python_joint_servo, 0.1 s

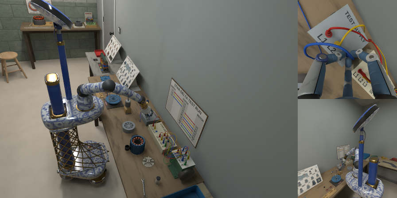R joints 63 54 48 97 -47 26 69, 595 -229 98, 43 6 -90, 38 -92 12, 11, tips 0 -13 144, 14 8 146, -8 8 143. Torso joints 586. Base. Camera -87 -1426 1302, 39 71 -59, 91 -40 11
arm.servo_j([1.099, 0.944, 0.834, 1.696, -0.814, 0.459, 1.211])
arm.gripper.move(0.011)
arm.move_thumb(0.000, -0.013, 0.144)
arm.move_index(0.014, 0.008, 0.146)
arm.move_middle(-0.008, 0.008, 0.143)
torso.move(0.586)
base.move(0.000, 0.000, 0.000)

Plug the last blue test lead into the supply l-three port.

arm.servo_j([0.923, 0.993, 0.804, 1.428, -0.752, 0.879, 1.149])
arm.move_index(0.014, 0.008, 0.145)
arm.move_middle(-0.007, 0.008, 0.143)
